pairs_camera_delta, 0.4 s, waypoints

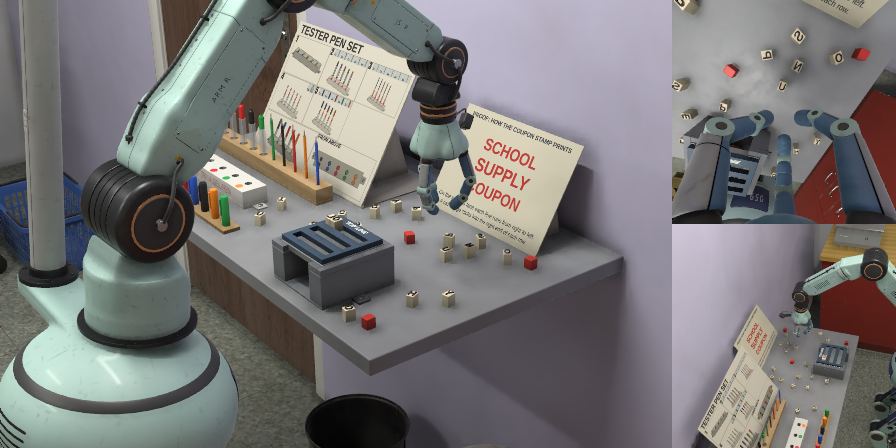R 176 -38 1807, 6 90 44, 41 38 -83, 28, tips 0 -22 146, 19 11 147, -19 11 147. Base. Camera 868, -4 -90 -43

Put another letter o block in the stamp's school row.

position x=+90 y=+8 z=+8 rotation rx=+1.6 ry=+39.3 rz=+19.9 grip=+1 thumb thumb_x=+0 thumb_y=+0 thumb_z=+0 index index_x=+0 index_y=+0 index_z=+0 middle middle_x=+0 middle_y=+0 middle_z=-1
